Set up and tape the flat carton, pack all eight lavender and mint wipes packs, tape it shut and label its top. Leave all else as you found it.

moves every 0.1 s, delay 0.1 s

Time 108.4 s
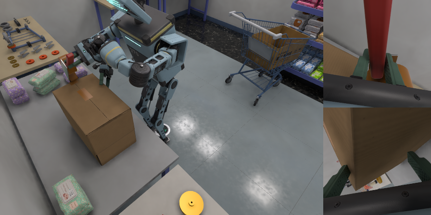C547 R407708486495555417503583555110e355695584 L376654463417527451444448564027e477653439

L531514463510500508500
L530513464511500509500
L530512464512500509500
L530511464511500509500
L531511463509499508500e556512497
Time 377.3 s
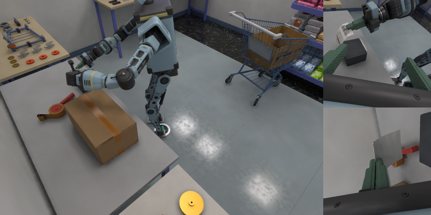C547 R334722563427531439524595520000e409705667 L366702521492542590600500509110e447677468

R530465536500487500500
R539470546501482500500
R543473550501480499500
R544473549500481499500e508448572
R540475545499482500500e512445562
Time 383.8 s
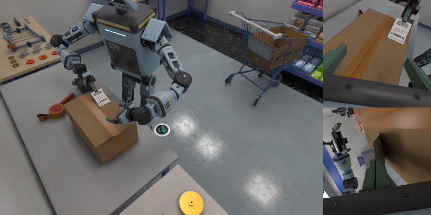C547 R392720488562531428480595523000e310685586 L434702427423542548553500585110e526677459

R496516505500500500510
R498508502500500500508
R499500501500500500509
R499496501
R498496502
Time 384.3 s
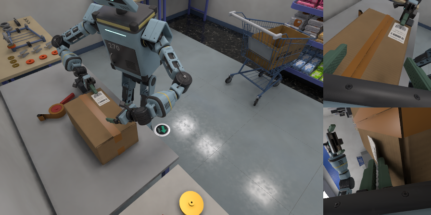C547 R391724490562531428480595523014e310686587 L434702427423542548553500585110e526677459

R492496508
R488495513501500501494
R491487510507500506500
R498480502514500511486
R506479493518500515500e495452461
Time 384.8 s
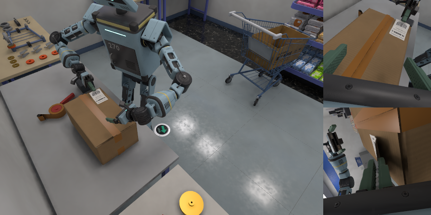C547 R387719494559543432472590533000e305673587 L434702427423542548553500585110e526677459

R514484485521500518500
R523495476521500518500
R528503468519500517500
R529510468516500514500e539477430
R526513472513500511500
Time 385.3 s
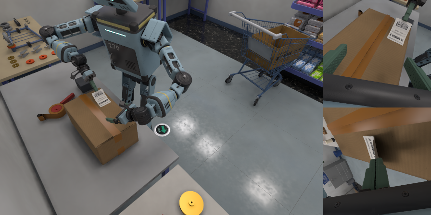C547 R398717480540580455448560560000e317654551 L434702427423542548553500585110e526677459

R520519479507500506500
R514522485502500502500
R508520493
R502518499
R499519502
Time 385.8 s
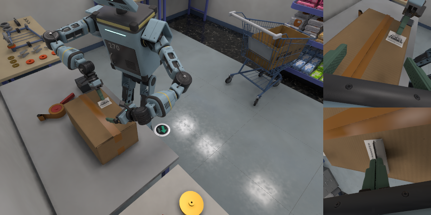C547 R405723472535584458444554563000e327657540 L434702427423542548553500585110e526677459

hold
hold
hold
R498495502499500498500
R497483502497500497500e491492510
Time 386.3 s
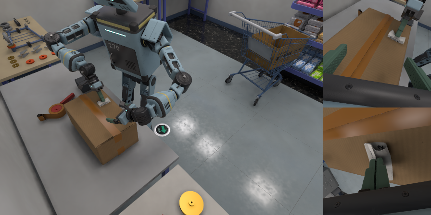C547 R405727473535584459445554564001e326658541 L433702427423542548553500585110e526677459

R494481505493500494500e484496518
R490484510490500491500
R490492511492500492500
hold
R499499500
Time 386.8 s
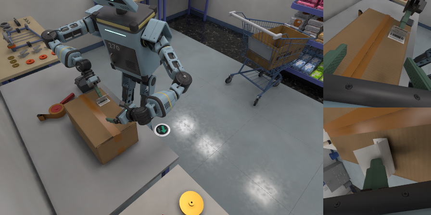C547 R401719477544574449452568556000e318660551 L433702427423542548553500585110e526677459

R501500499
hold
hold
hold
R500500500 L500500500
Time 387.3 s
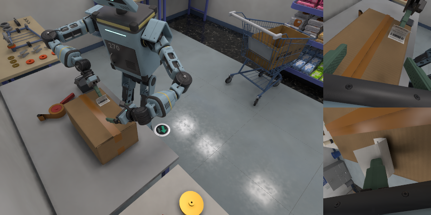C547 R401719477544574449452568556000e318660551 L434702427423542548553500585110e526677459

hold
R498500502
R495501506499500499500
R492502510498500499500
R491502511498500499500
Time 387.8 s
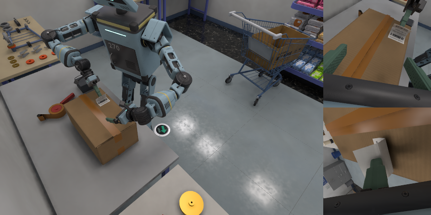C547 R400719478545573448452568555000e315661554 L434702427423542548553500585110e526677459

R491502511499500498500
R491502510499500498500
R491503510499500499500
R491504510499500499500
R491504510499500499500
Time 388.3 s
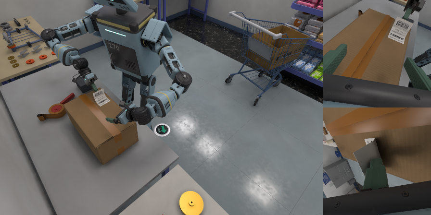C547 R394720485547570446454571553000e311663562 L434702427423542548553500585110e526677459

R491504510499500499500
R491504510499500499500e494500514
R491504511e494499514
R490503511499500500500e494499515
R489503513
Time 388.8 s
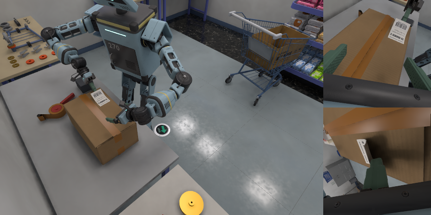C547 R390722490547569445455573552000e308663570 L434702427423542548553500585110e526677459

R488502514
R488501513
R491501511
hold
R499500501
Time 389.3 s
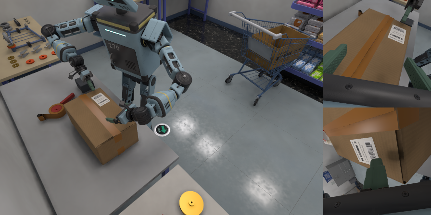C547 R384723497547568444455573552000e305662578 L434702427423542548553500585110e526677459

hold
hold
R506498493505500504500
R512495486511500509500
R515493483513500511500e517473451
